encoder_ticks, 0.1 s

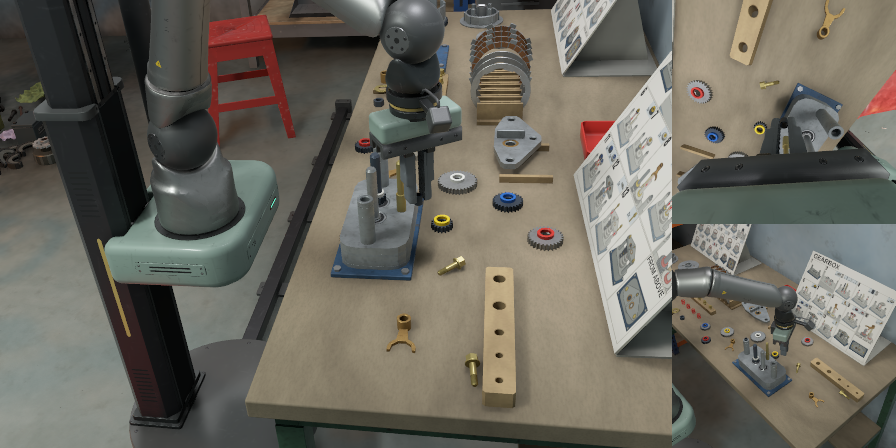R joints 35 13 11 102 -3 65 37, 458 -203 113, 1 0 -100, -87 -50 0, 11. Torso joints 342. Camera 550 -1071 638, -20 81 -55, 98 18 -9
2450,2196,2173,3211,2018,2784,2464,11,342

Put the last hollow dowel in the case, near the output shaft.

2482,2140,2156,3240,2031,2814,2411,0,342
